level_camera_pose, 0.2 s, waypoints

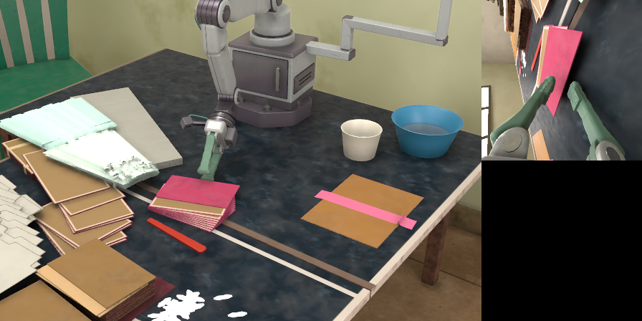R -87 787 1353, -24 55 -80, 16 83 53, 24. Camera 1333, 0 49 87, 100 1 0
R478697588476555420516583553024

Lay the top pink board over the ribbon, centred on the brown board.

R479697588475555421516583553024
